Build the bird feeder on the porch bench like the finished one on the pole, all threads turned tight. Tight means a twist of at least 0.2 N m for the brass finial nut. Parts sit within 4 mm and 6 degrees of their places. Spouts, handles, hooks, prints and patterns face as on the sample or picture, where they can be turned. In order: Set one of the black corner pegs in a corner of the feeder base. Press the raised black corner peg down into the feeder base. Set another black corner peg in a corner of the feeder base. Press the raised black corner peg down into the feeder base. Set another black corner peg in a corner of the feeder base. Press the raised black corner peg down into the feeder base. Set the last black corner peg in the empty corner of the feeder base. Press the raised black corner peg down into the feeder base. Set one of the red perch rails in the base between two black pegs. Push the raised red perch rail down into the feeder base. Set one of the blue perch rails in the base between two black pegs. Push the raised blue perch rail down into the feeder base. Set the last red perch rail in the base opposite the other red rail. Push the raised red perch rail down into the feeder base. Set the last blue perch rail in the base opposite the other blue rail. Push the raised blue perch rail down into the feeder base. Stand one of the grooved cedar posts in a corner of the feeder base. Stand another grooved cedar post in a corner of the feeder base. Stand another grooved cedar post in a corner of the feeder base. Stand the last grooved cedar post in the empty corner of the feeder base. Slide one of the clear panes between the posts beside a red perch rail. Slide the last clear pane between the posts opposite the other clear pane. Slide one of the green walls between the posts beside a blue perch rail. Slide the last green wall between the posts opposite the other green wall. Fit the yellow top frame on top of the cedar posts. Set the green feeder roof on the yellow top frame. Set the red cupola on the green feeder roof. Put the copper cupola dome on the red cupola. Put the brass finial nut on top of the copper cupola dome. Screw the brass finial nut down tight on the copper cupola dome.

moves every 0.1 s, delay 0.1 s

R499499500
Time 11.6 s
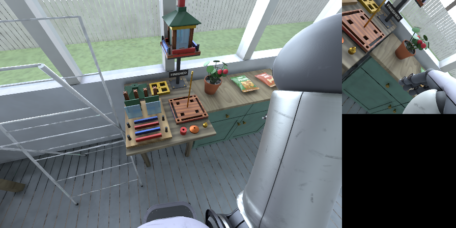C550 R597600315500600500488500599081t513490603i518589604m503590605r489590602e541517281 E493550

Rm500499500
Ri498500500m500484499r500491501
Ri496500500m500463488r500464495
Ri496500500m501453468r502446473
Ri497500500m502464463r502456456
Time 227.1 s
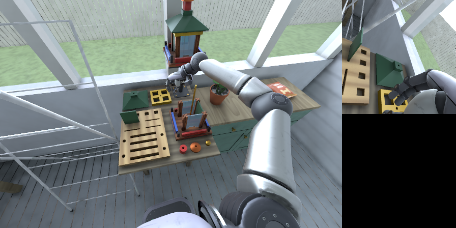C551 R499606374491599495414495550016t513525604i520554605m505554605r492534555e569565306 E485551

R451503494498521502500
R451504493498521501500e474487508
R451505492498522501500
R450507491497522501500
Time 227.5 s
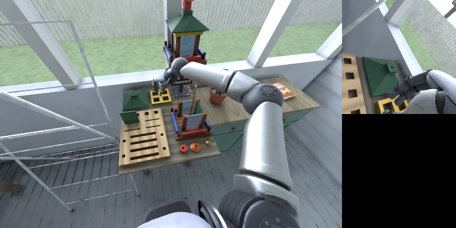C551 R481608372488599495430495571016t513525604i520554605m505554605r492534555e561560309 E485551

R451508490498522501500
R452509488498522501500
R454510486498522501500e457490503
R455512484498522501500e456495502
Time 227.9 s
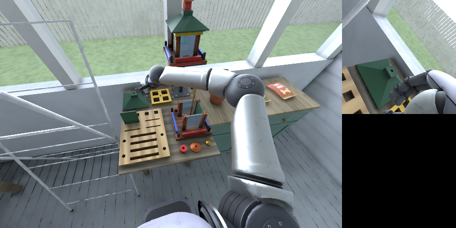C551 R464611368486599495451497587016t513525604i520554605m505554605r492534555e547554312 E485551

R456515481498521501500
R458517479498519501500
R463517478498515501500
R470517479499510501500
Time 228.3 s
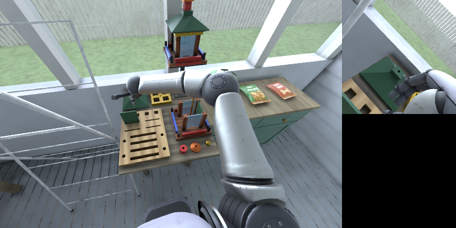C551 R449617362484599496474499597016t513525604i520554605m505554605r492534555e531553312 E485551

R481514484
R489511489500502501500
R496507494
hold
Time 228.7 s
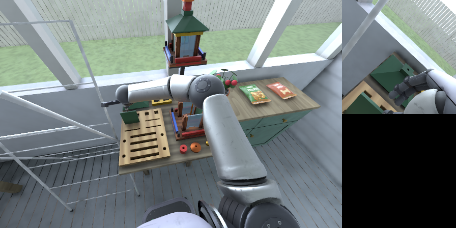C551 R442622357483598497480500598016t513525604i520554605m505554605r492534555e523554311 E485551

hold
hold
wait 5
R500506499
R500514499e499509502
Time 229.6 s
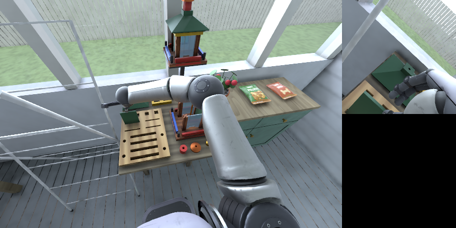C551 R442622357483598497480500598016t513525604i520554605m505554605r492534555e522555311 E485551

R500519499e499511502
R500517499e497510502
R500511499e498506501
Re499504501
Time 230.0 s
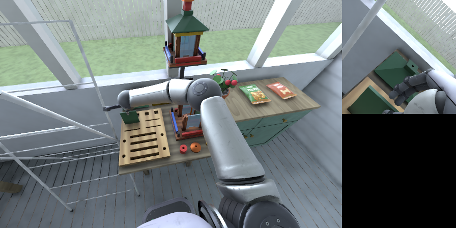C551 R442628357483598496480500598016t513525604i520554605m505554605r492534555e522558312 E485551

hold
Rt500503500i500496500m500496500
Rt500504500i500495500m500495500
Rt500504500i500495500m500495500
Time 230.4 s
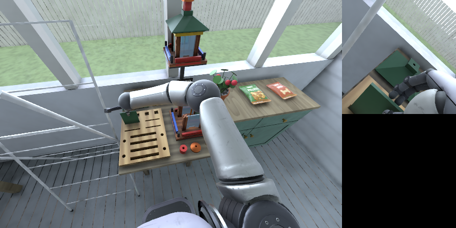C551 R442629357483598497480500598015t513525604i520553605m505553605r492534555e522559312 E485551

Rt500504500i500495500m500495500
Rt500504500i500495500m500495500
Ri500494500m500495500
Rt500504500i499495500m500495500
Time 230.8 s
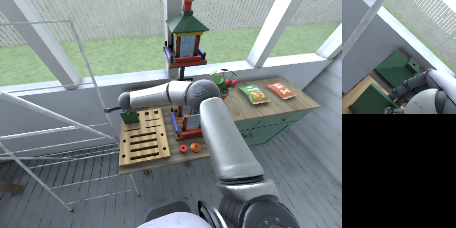C551 R442629357483598497480500598004t513530604i520547606m505547605r492534555e522559312 E485551

Rt501514495i498493497m499494497r500500499
Rt504528486i496487493m499488492r500500497
Rt506538475i495482489m498483488
Rt506536476
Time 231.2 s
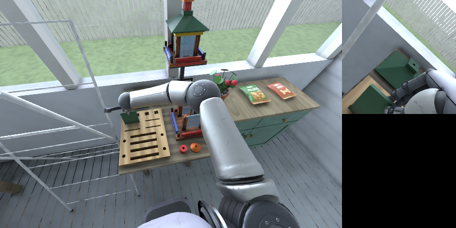C551 R442629357483598497480500598000t513532604i520544606m504544605r492534554e522559312 E485551

R500493498t506536477i495480490m502482489r500500498
R500485498i495480489m499482488r500500498
R502474499500502499500r500500498
R507466499500504499500
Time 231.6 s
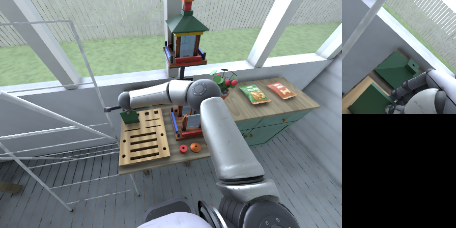C551 R442627357483598497480500598000t513533604i520544605m505544605r492534551e522558312 E485551

R515465499500509499500r500500498
R523468499501515500500e516479496
R529473499501519500500
R532478500501521500500r500501498
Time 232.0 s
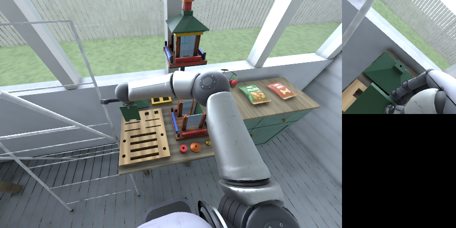C551 R447616357483599499490500600000t513533604i520544605m506544605r492534549e525550310 E485551

R533481500500522499500
R533483500500522499500
R533483500500522499500
R533484499500522500500r499501499e513490496
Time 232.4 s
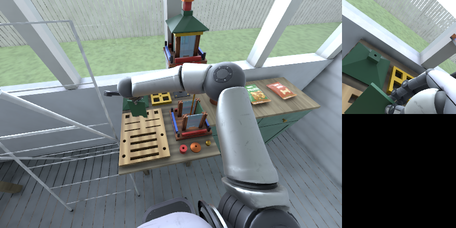C551 R459609357484599504517499599000t513533604i520544605m506544605r492535547e531544308 E485551

R533484499500522500500e513491496
R533483499501522499500e512491495
R532482500501522499500
R532482500500522499500
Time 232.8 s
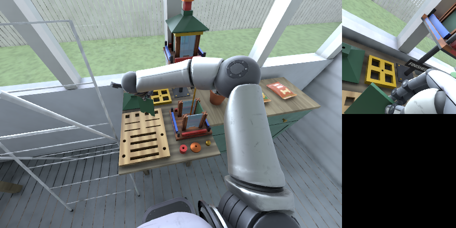C551 R471603358485599508543499590000t513533604i520544605m506544605r491536546e536540307 E485551

R531482500500522499500
R532481500500522499500
R531481499501522499500
R531481499501522500500e510494496
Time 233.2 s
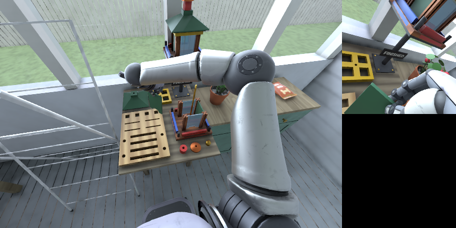C551 R482597358489599512566498575000t513533604i520544605m506544605r491536546e539536304 E485551

R531482499501522500500e511495497
R532483499500522500500e511496497
R533484499500522499500e509495496
R534486498500522499500e510496496
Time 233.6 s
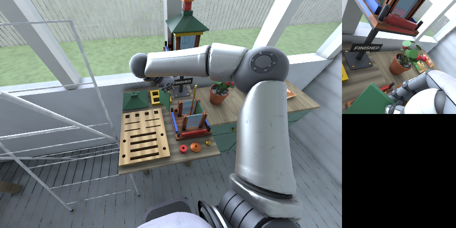C551 R494591358492598516584498555000t513533604i520544605m506544605r491536546e543534303 E485551

R534490498500521499500e511498496
R534494497500520499500e510495494
R534501497500517500500e511493493
R531507496501513500500
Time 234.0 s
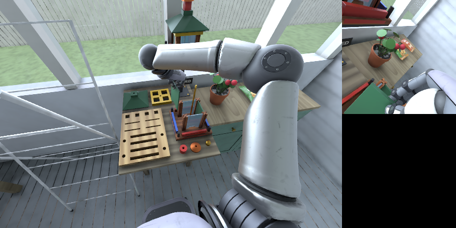C551 R507587358497599517595497531000t513533604i520544605m506544605r491536546e547532301 E485551

R522512497501508500500
R511513497
R503509499
hold
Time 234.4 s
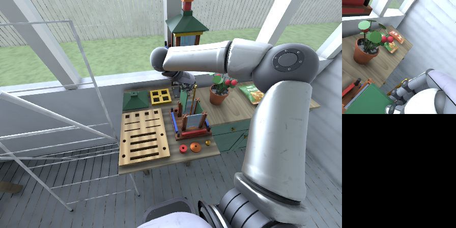C551 R515591357499598518598497519000t513533604i520544605m506544605r491536546e550532300 E485551

hold
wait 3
R498499499
hold
hold
